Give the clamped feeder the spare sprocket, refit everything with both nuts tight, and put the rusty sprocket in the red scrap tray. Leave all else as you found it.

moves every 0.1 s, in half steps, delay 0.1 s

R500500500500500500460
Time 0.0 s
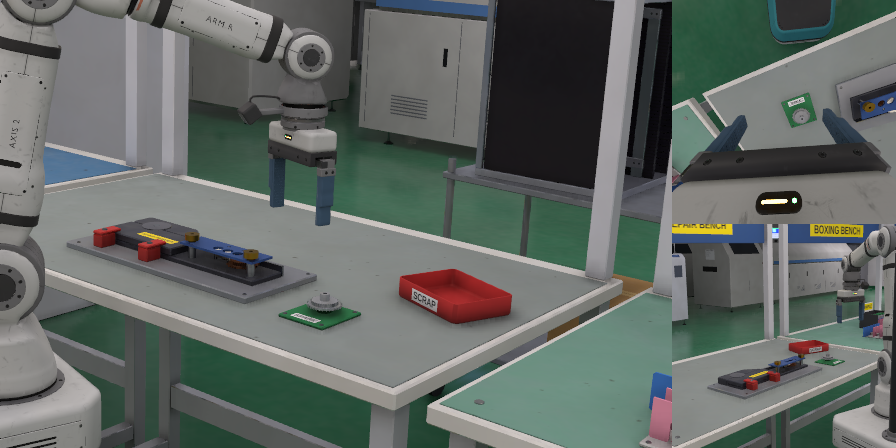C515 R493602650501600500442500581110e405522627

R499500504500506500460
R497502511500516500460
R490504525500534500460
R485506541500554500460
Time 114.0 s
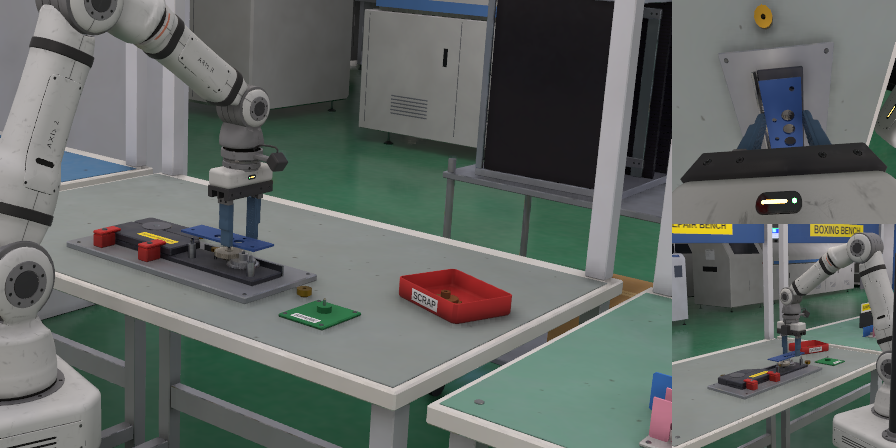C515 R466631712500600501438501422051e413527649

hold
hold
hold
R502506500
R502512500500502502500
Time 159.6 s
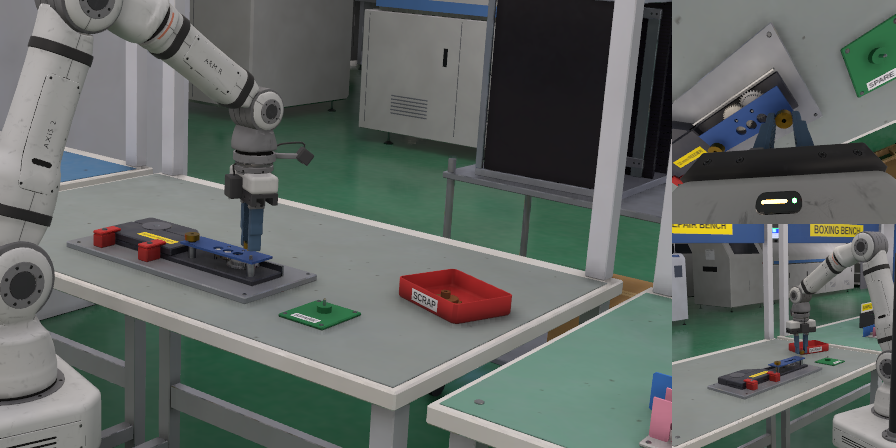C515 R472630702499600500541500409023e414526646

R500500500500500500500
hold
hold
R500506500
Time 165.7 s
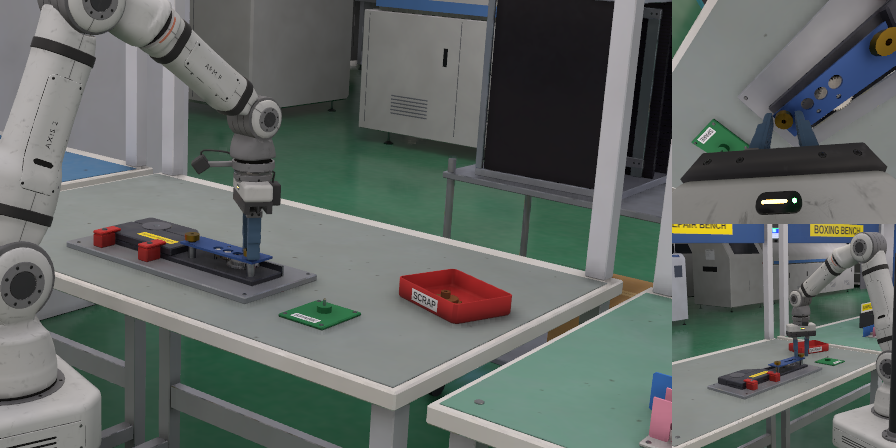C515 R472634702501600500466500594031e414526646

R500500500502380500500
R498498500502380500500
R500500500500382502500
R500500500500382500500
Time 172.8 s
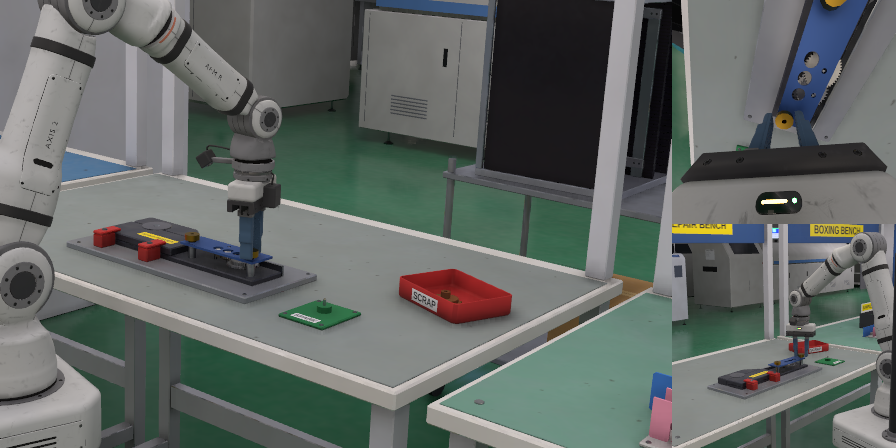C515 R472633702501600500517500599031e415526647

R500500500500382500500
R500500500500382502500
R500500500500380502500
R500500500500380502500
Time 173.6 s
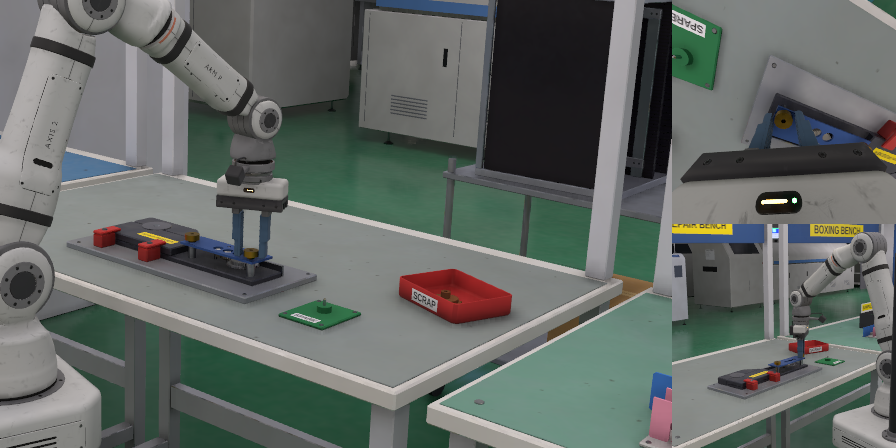C515 R472634702500600501400500498031e414526646

R500500500500380500500
R500500498500380502500
R500500500500382502500
R500500500502382500500
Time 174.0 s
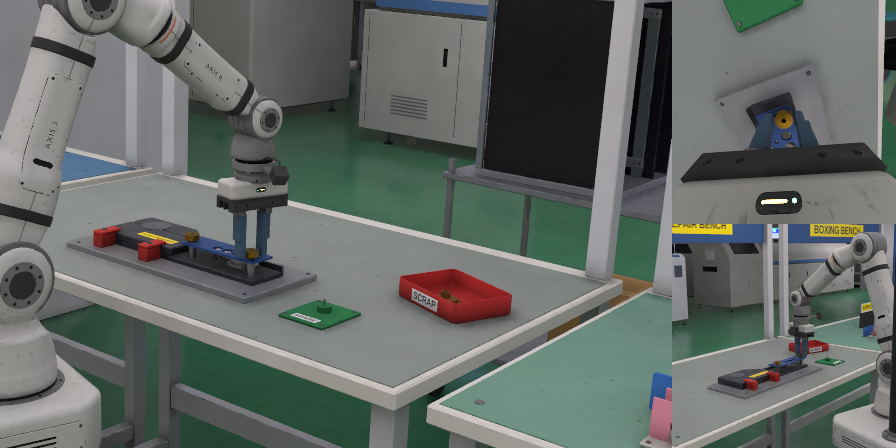C515 R472633702500600501427500431031e415526646

R500500500502384500500
R500498498500398500500
R500500500500418500500
R500500500500452500500
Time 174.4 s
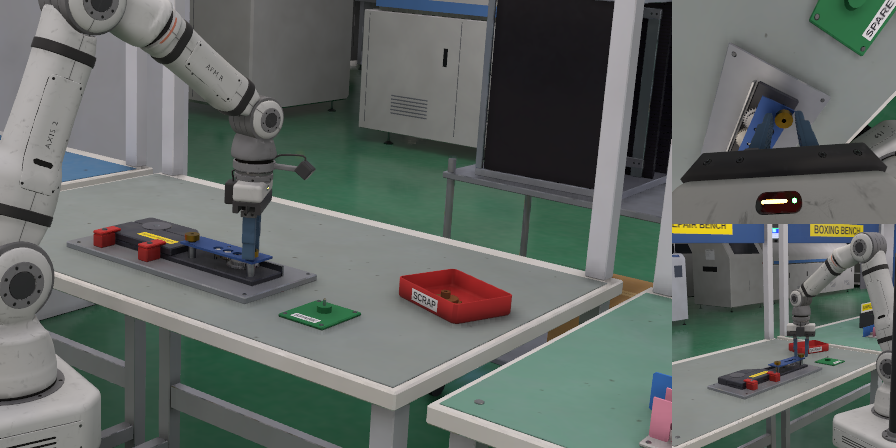C515 R472634702499600500504500400031e415526647

hold
hold
R500500500500500500481
hold
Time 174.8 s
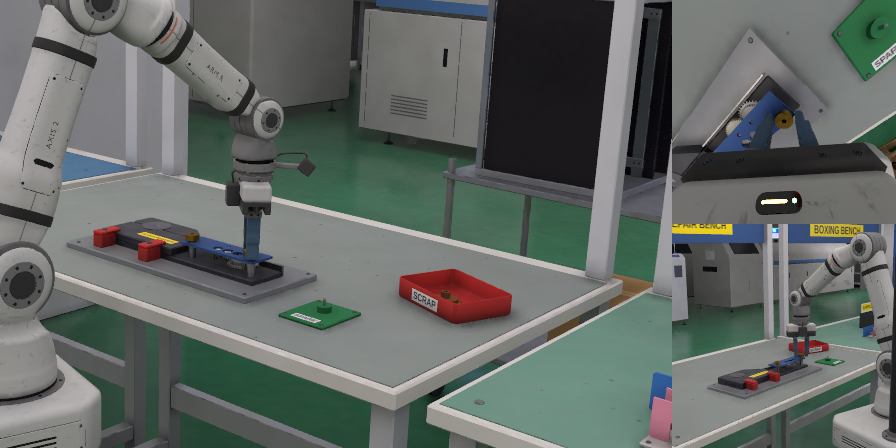C515 R472634702499600500518500402031e415526647

hold
hold
hold
hold
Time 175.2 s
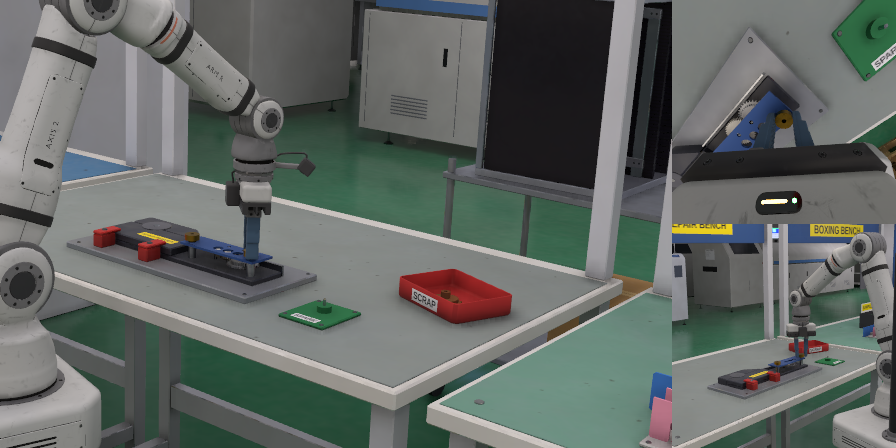C515 R472634702499600500518500402023e415526647

R500498500500506500500
R500498500500530500500
R500498500500558500500
R500498500500588500500
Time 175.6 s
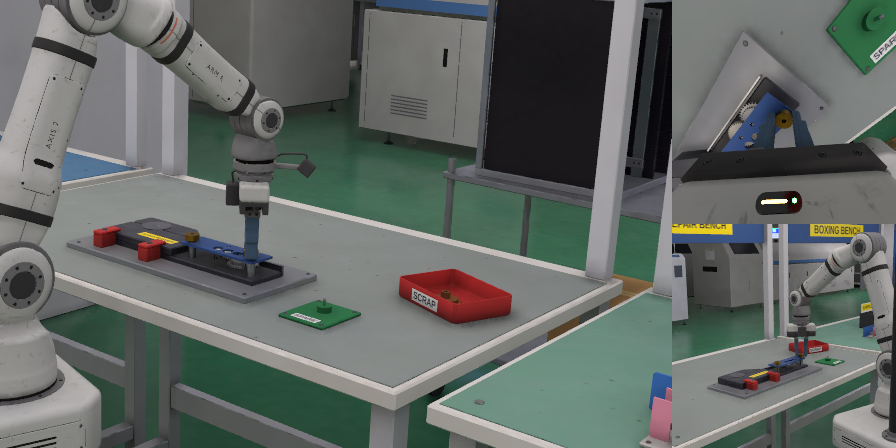C515 R472634702499600500505500400023e415526647

R500498500500606500500
R500498500500616498500
R500498500500618498500
R500498500498620499500
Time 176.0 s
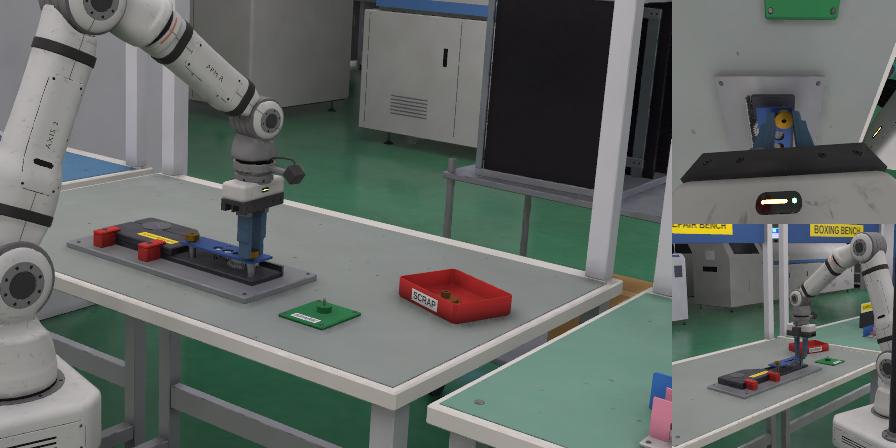C515 R472634702500600501437500422023e415526646

R500498500498620500500
R500498500498620500500
R500498500500620498500
R500498500498620499500
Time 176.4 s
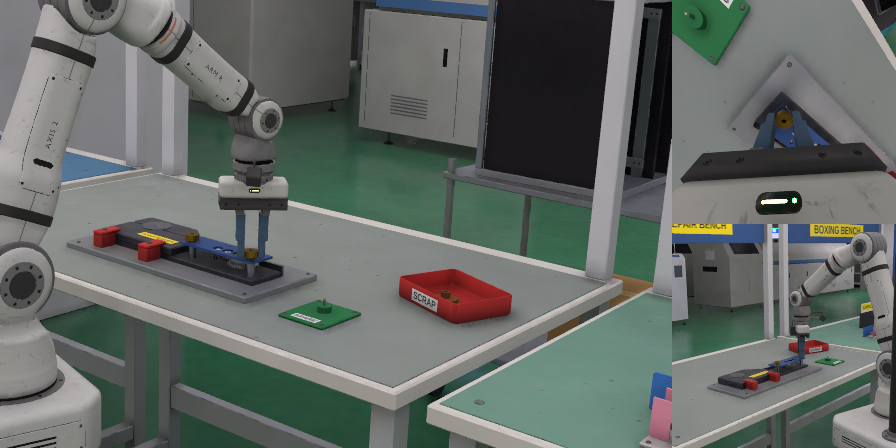C515 R472634702500600501400500495023e415526646

R500498500498618500500
R500498498498618500500
R498498499500620498500
R498498499500620498500
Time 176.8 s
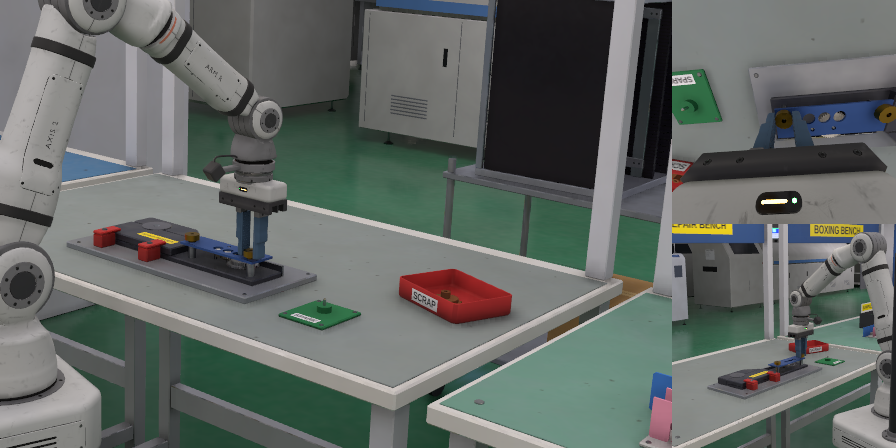C515 R472634702501600501428500570023e415526646

R498498499498620500500
R498498499498620500500
R498498500498620500500
R498498500498618500500
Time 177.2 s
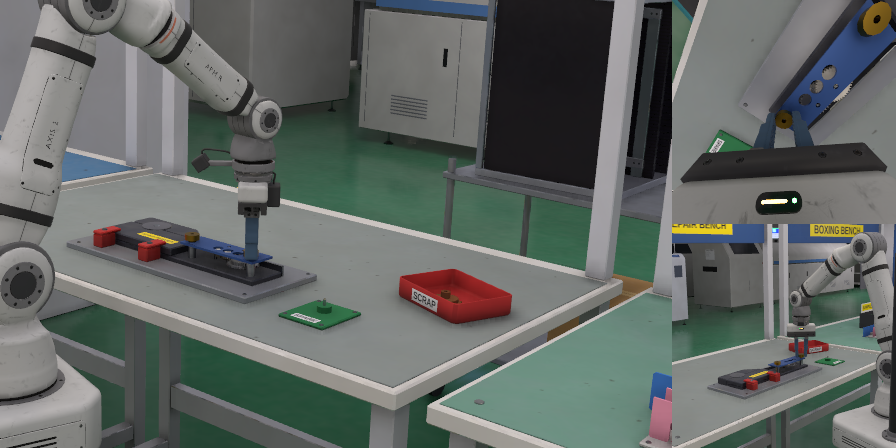C515 R472634702501600500504500600023e414526646

R498498500498618500500
R498498500498620500500
R498498500498620500500
R498498500498620500500
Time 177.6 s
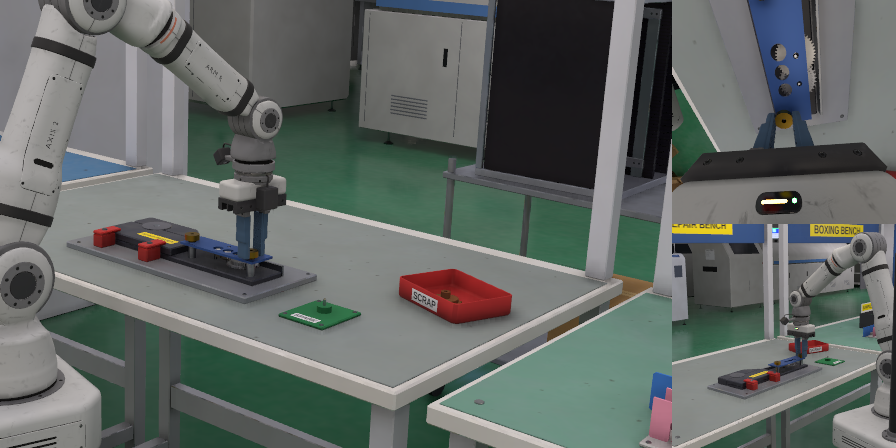C515 R472634702501600500583500556023e415526647

R498498500498620500500
R498498500498620500500
R498498500498616500500
R498498500498602500500
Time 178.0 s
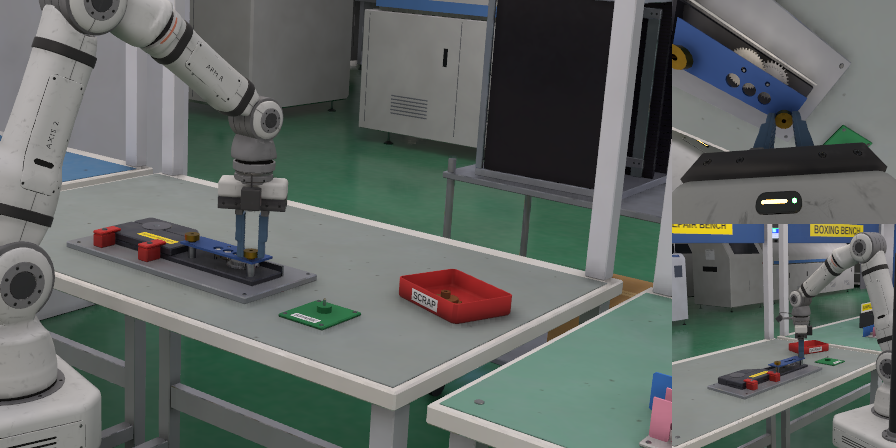C515 R472634702500600500597500478023e415526647

R498498500498580500510
R498498500500548500508
hold
R500500500
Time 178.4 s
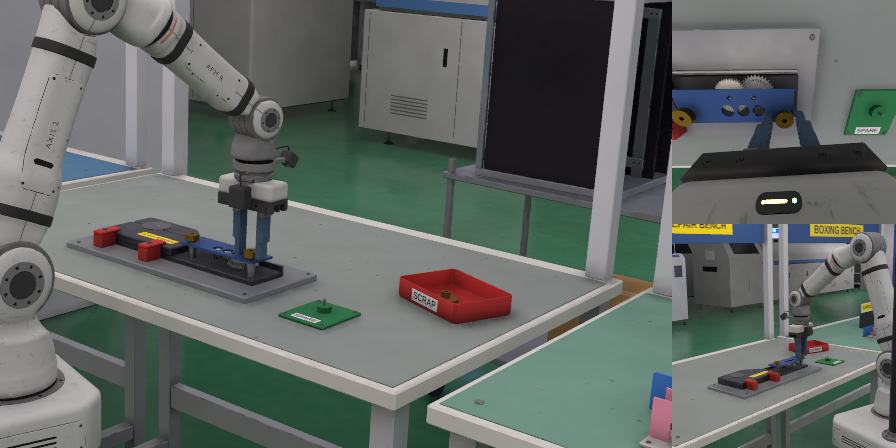C515 R472634702500600500582500443032e415526647

hold
hold
hold
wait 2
R500500500500470500500
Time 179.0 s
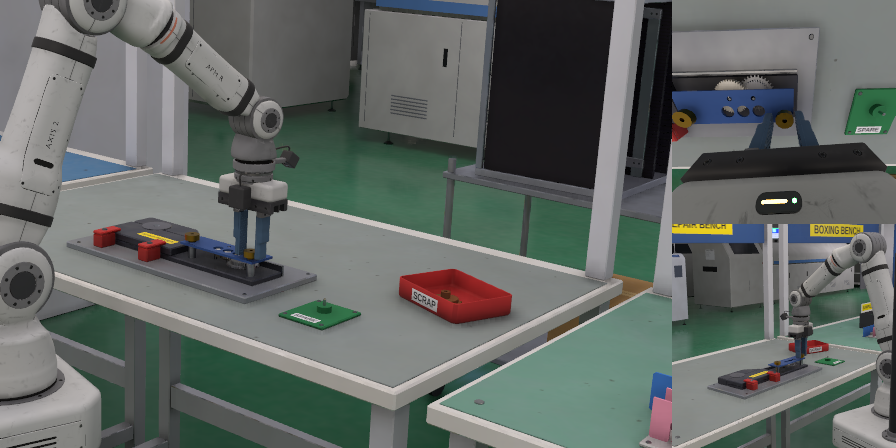C515 R472634702500600500582500443031e415526647

R500500500500436500500
R500500500500406500500
R500500500500390502500
R500500498500382502500
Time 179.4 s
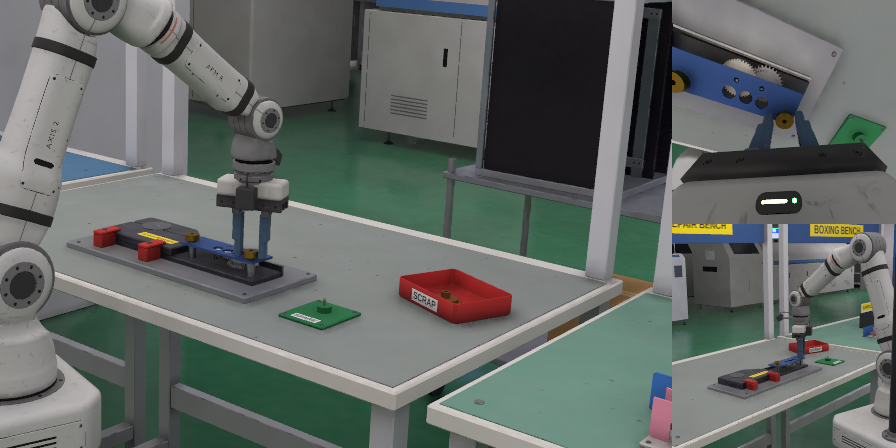C515 R472634702500600499599500487031e415526647

R500500500500380500500
R500498500500382500500
R500498500500382500500
R502500500500380502500
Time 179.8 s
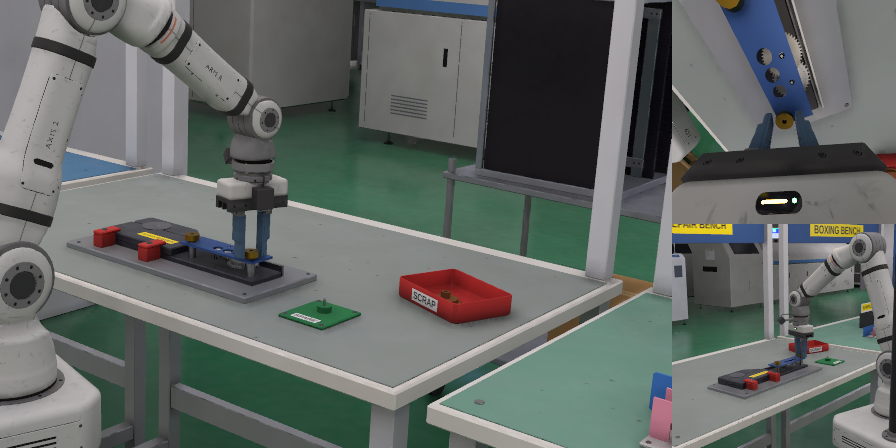C515 R472634702500600499577500564031e415526647

R500500500500380502500
R500500500500380502500
R500500500502382500500
R500500500502382500500
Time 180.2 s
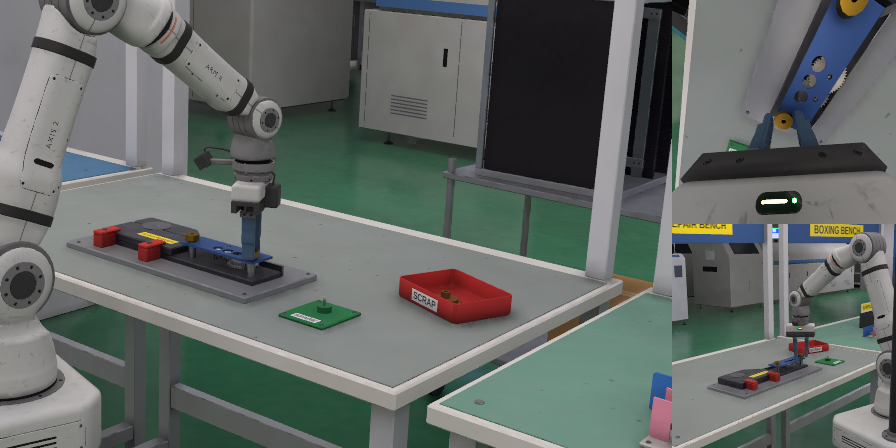C515 R472634702501600499504501600031e415526647

R500500500500380500500
R500500500500380502500
R500500500500380502500
R500498500500382500500
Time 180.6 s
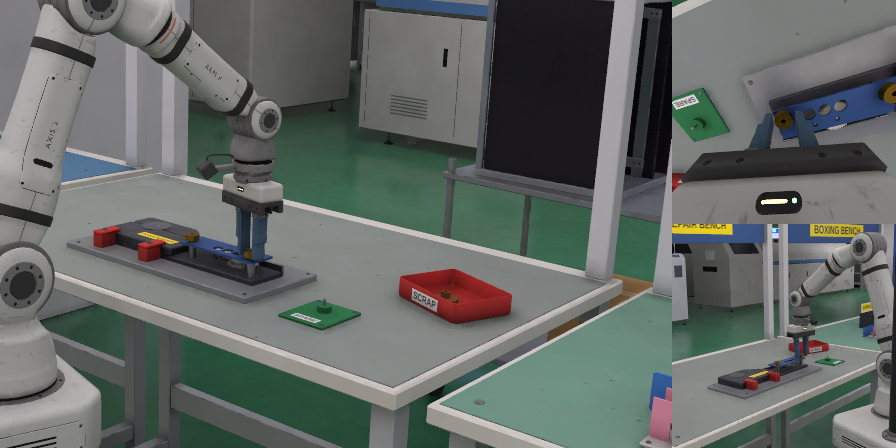C515 R472634702501600501429500570031e414526646

R500498500500382500500
R500500500500380500500
R500500500500380502500
R498500500500380500500
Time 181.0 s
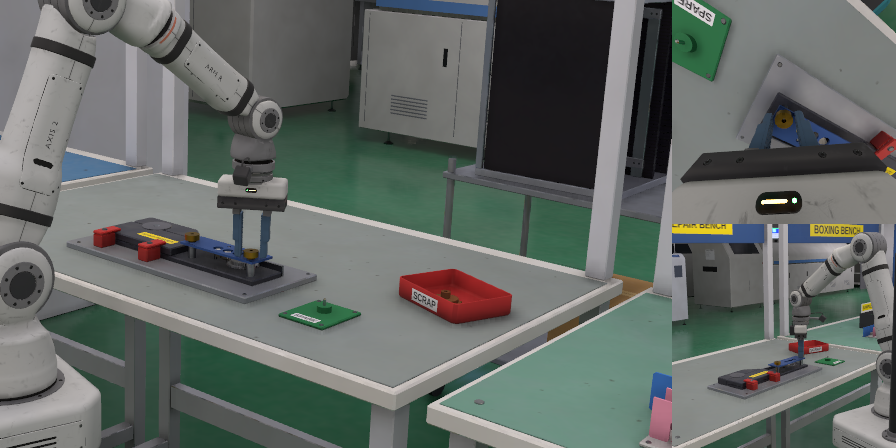C515 R472634702500600500401500485031e415526647

R500500500502384500500
R500500498502396500500
R500500498500416502500
R500500500500450500500
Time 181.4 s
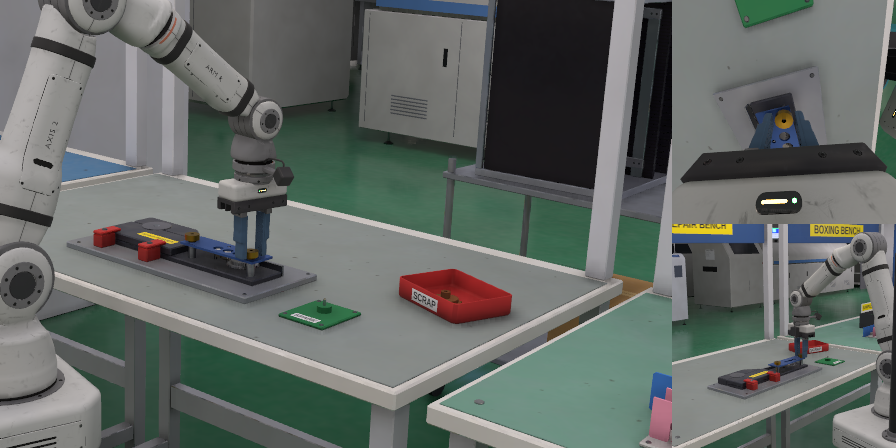C515 R472634702500600501431501427031e415526646

R500500500500480500500
hold
R500498500500500500481
hold
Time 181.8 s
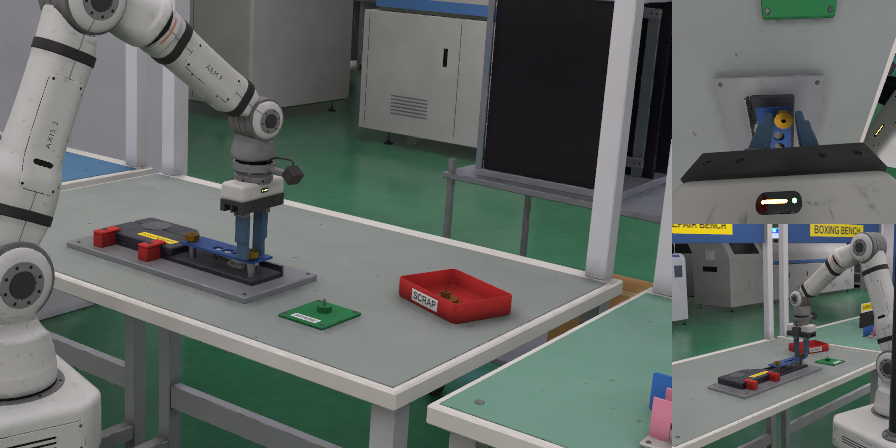C515 R472634702500600501443500418030e415526646

hold
hold
R500500500500506500500
R500500500500530500500
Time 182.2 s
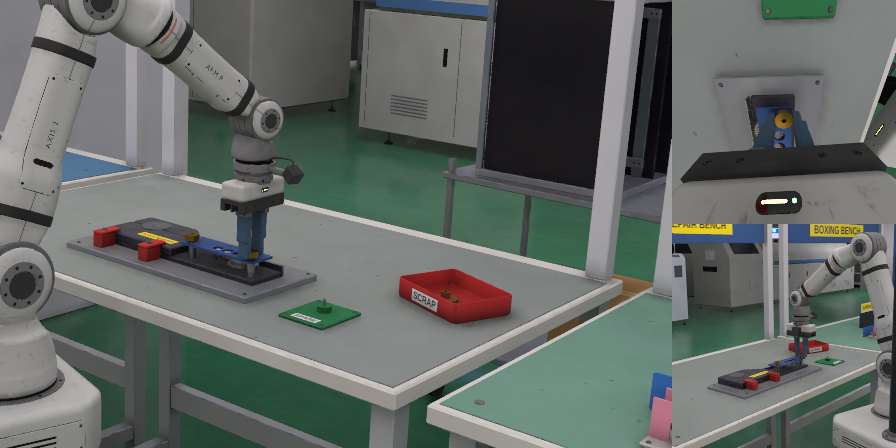C515 R472634702500600501442500418023e415526646

R500500500500562500500
R500500500500592500500
R500500500498610500500
R500500500498616500500
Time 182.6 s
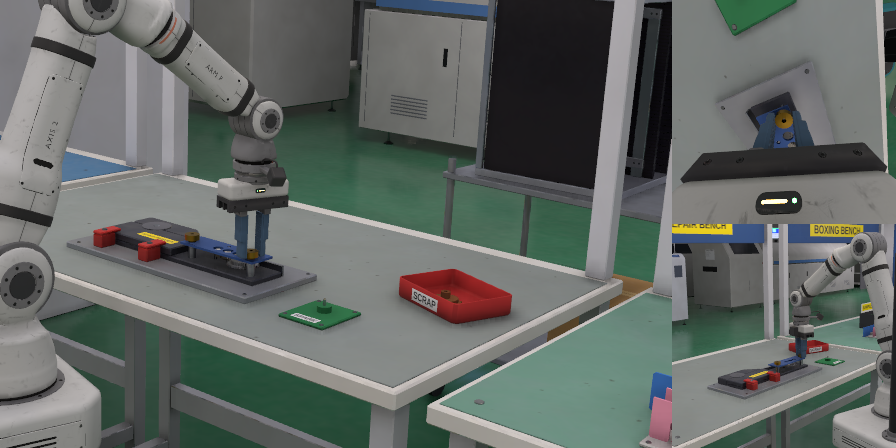C515 R472634702500600501412500453023e415526646

R500500500498618499500
R500500500500620498500
R500500498500620498500
R500500498500620500500
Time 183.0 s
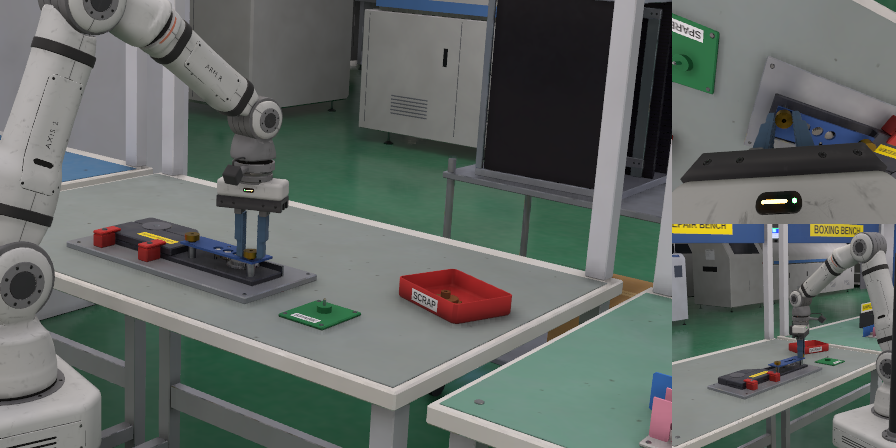C515 R472634702501600501406501533023e415526646

R498500499500620500500
R498500499498620500500
R498500499498618500500
R500500500498618500500
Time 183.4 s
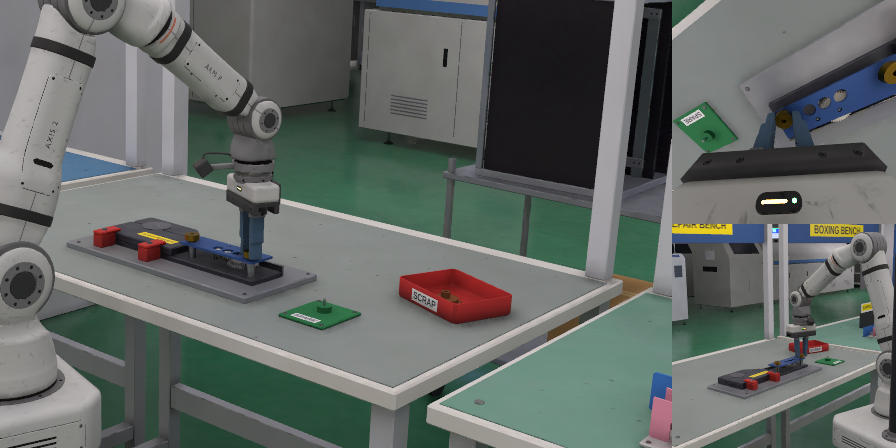C515 R472634702501600500461500592023e414526646

R500500500498620500500
R498500500498620500500
R498500500498620500500
R498500500498618500500
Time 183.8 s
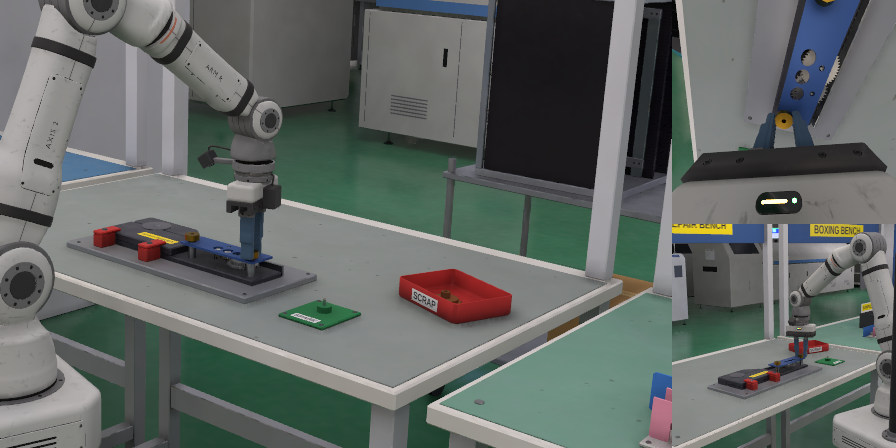C515 R472634702500600500542500591023e415526647

R498500500498620500500
R498500500498620500500
R498500500498620500500
R498500500498618500500
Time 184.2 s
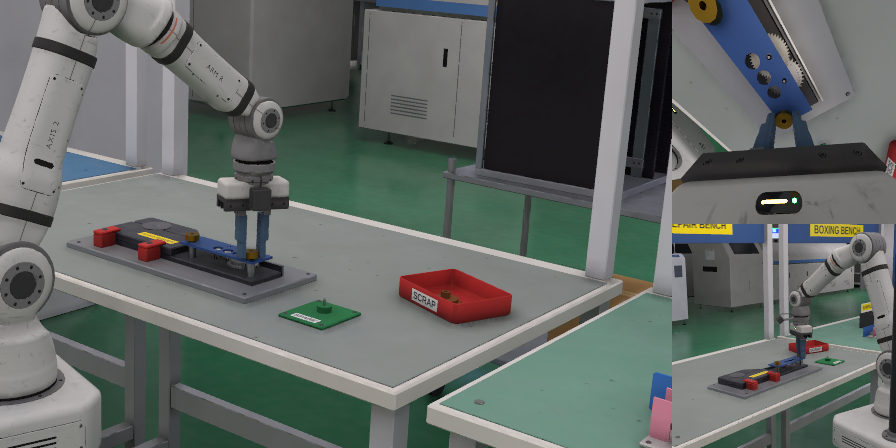C515 R472634702500600499595500531023e415526647

R498500500500616500500
R498500500500604500500
R498500500500586500510
R498500500500552500508
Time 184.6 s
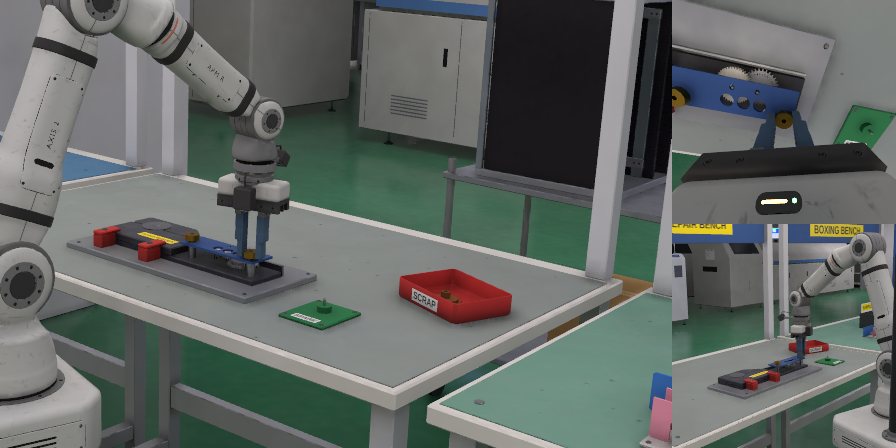C515 R472634702499600500590501456023e415526647

hold
hold
hold
hold
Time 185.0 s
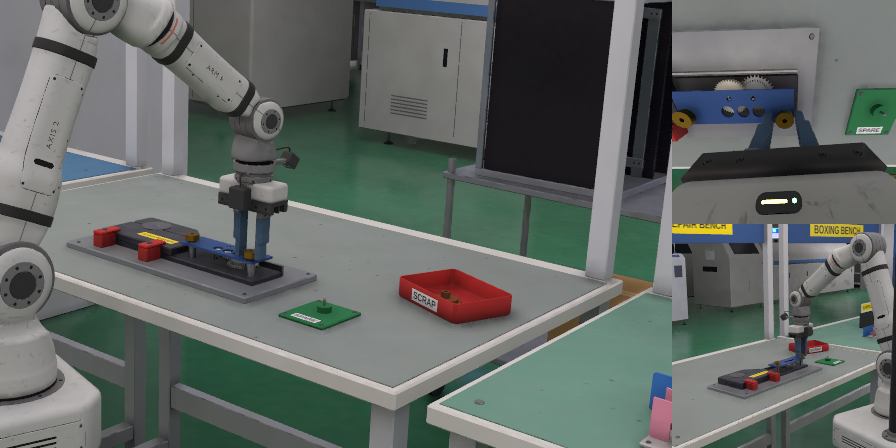C515 R472634702499600500582501443031e415526647

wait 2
R500500500500470500500
R500500500500436500500
R500500500500406500500
R500498500500390500500
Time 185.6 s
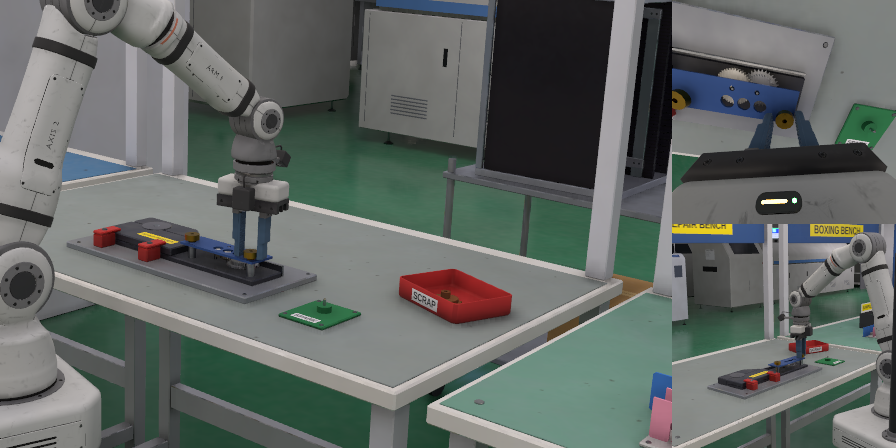C515 R472634702499600500597500477031e415526647

R500498500500382500500
R500498500500382500500
R500500498500382502500
R500500498500380502500
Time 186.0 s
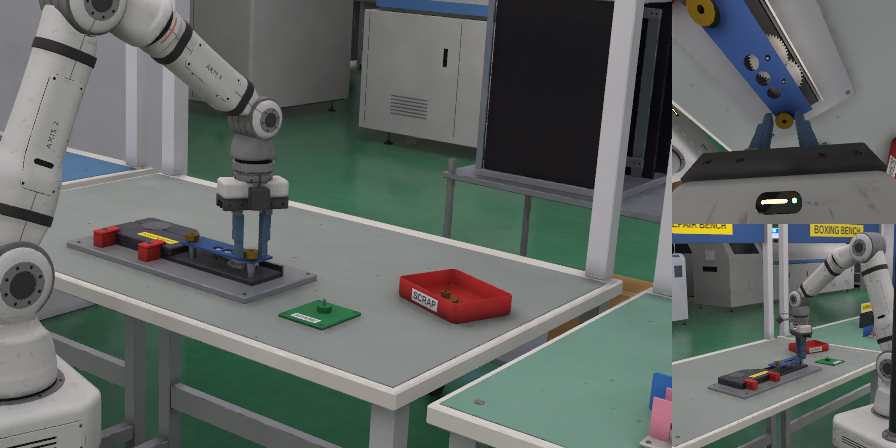C515 R472634702500600499588500547031e415526647

R500500500500380502500
R500500500502382500500
R500500500502382500500
R500500500500380500500
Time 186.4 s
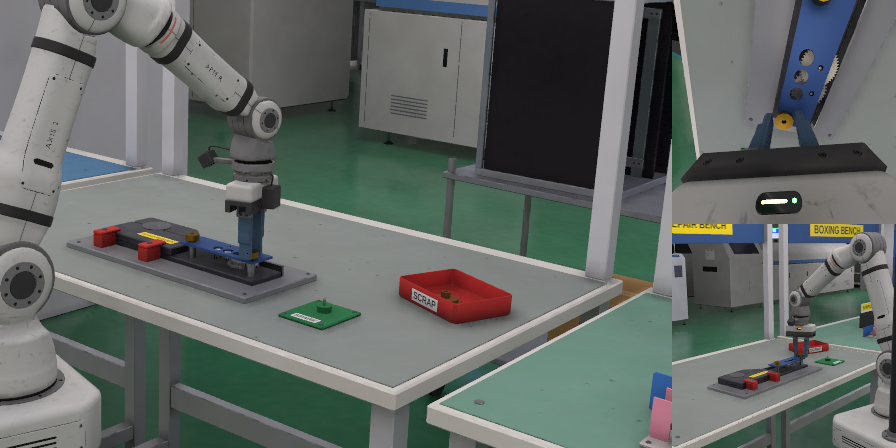C515 R472634702501600500525500597031e415526647

R500500500500380500500
R500500500500380502500
R500500500500382502500
R500500500500382500500
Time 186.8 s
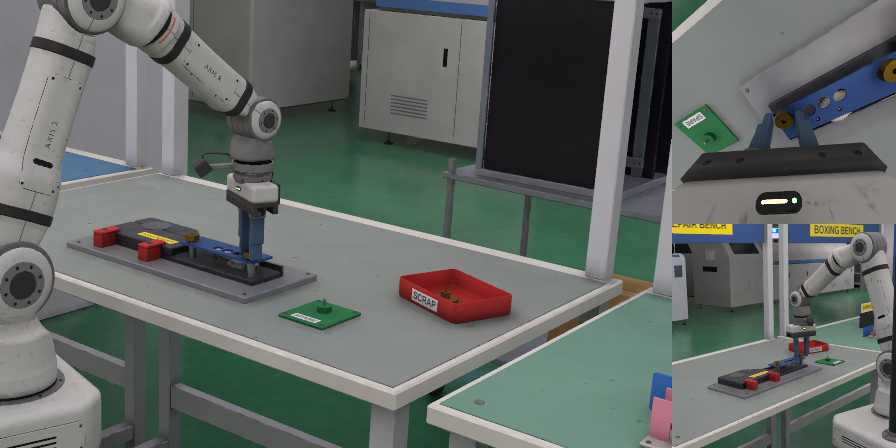C515 R472634702501600500445500583031e414526646

R500500500500380500500
R500498500500380500500
R500500500500380502500
R500500500500382502500
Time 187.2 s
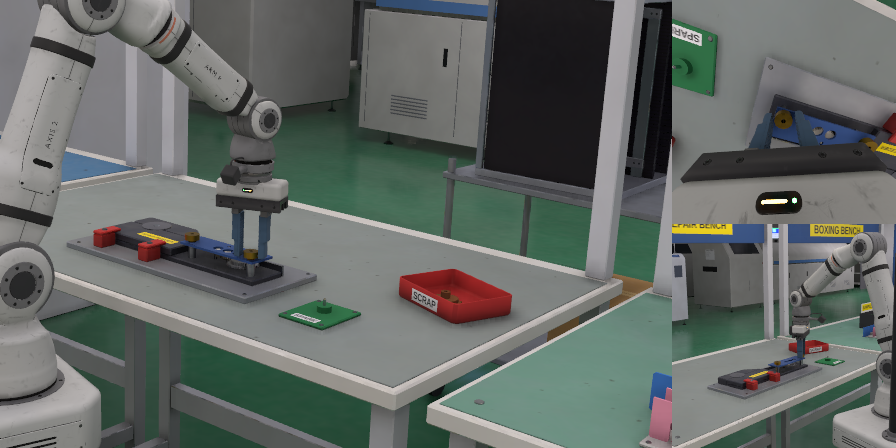C515 R472634702501600500401501516031e414526646

R500500500502382500500
R500500500502384500500
R500500500500396500500
R500500500500414500500
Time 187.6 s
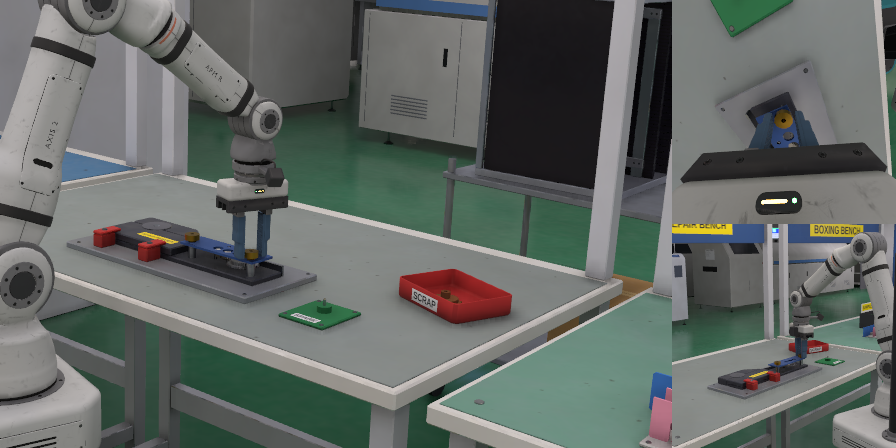C515 R472634702500600501421500439031e415526646

R500500500500448500500
hold
hold
R500498500500500500481
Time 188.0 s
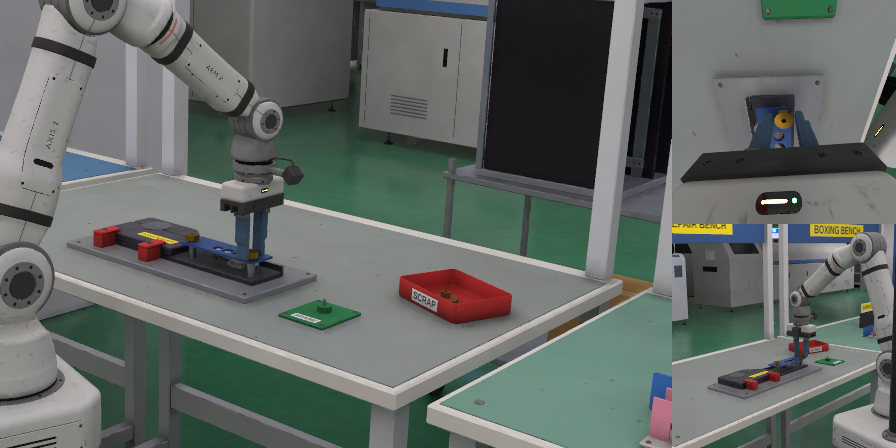C515 R472634702500600501443500418031e415526647

hold
hold
hold
hold
hold
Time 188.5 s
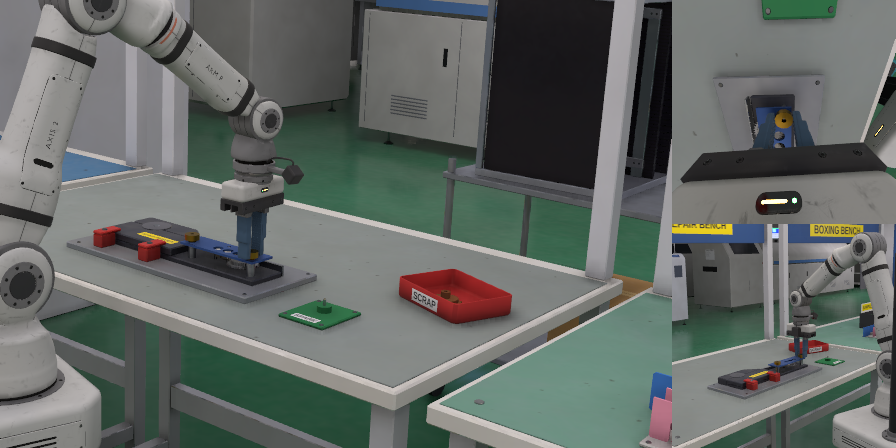C515 R472634702500600501443500418024e415526646

R500500500500506500500
R500500500500530500500
R500500500500560500500
R500500500500590500500
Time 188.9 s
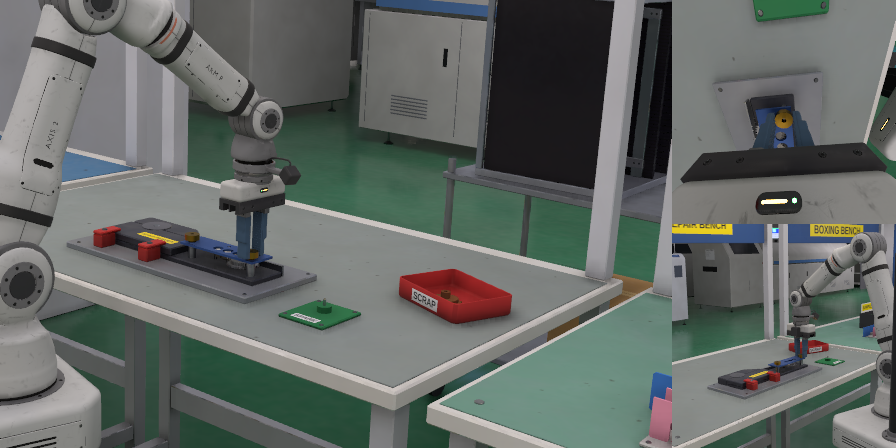C515 R472634702500600501433500426024e415526647

R500500500500608500500
R500500500500616500500
R500500498498618500500
R500500498498620499500
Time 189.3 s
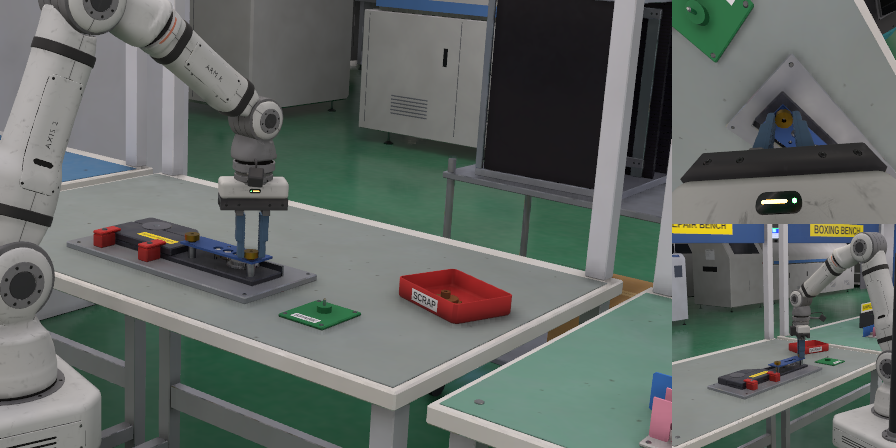C515 R472634702500600501400500501024e415526646

R500500498498620499500
R500500498500620498500
R498500499500620500500
R498500499498620500500
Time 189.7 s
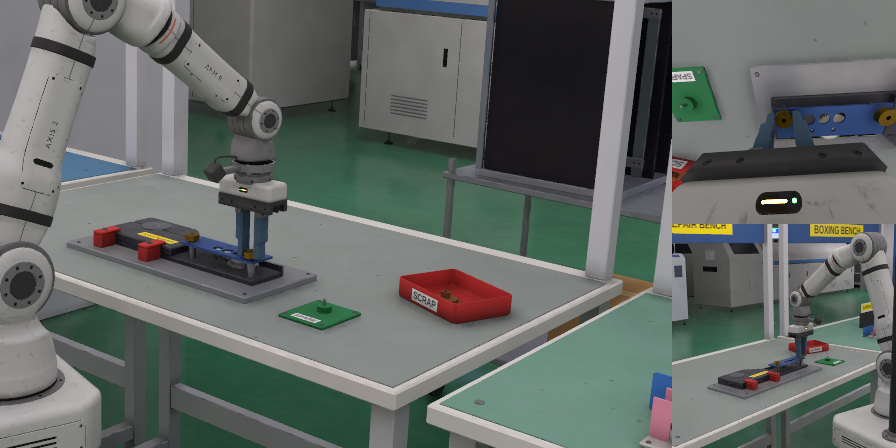C515 R472634702501600501426500568024e414526646

R498500499498618500500
R498500499498618500500
R498500499500620500500
R498500500498620500500
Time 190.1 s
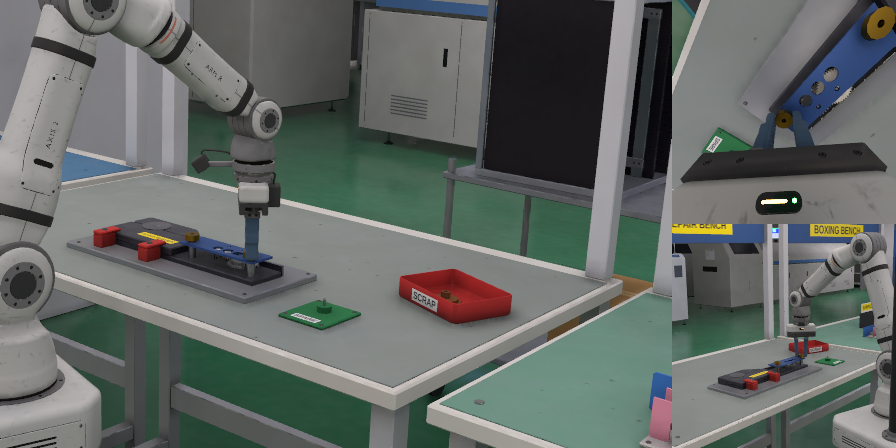C515 R472634702501600500500500600024e415526647

R498500500498620500500
R498500500500618500500
R498500500500618500500
R498500500500620500500
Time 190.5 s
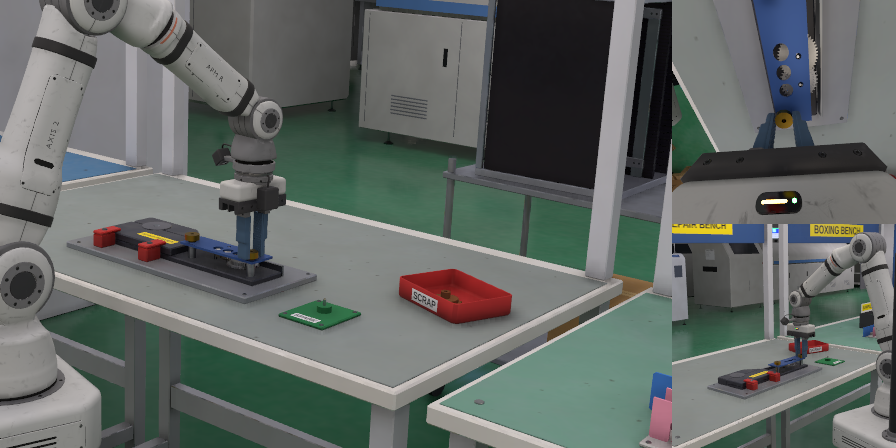C515 R472634702500600499574500568023e415526647

R498500500500618500500
R498500500498604500500
R498500500498584500500
R498500500500550500500
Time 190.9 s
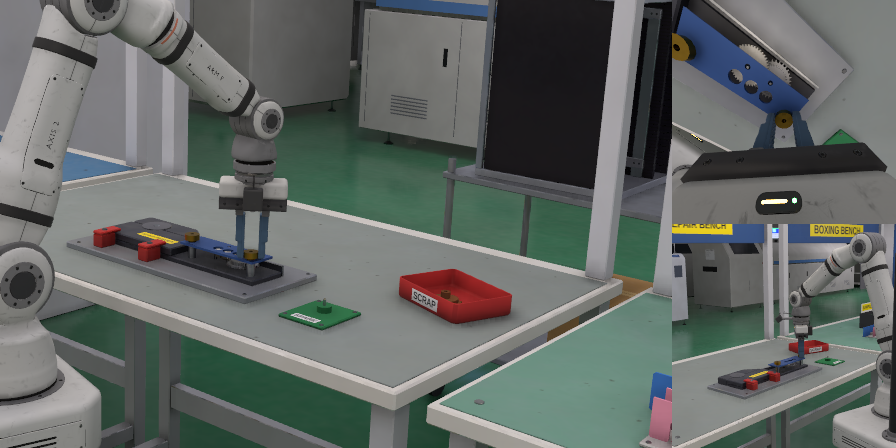C515 R472634702499600499600501498023e415526647

hold
R498500500500506500500
hold
hold
R498500500500502500513
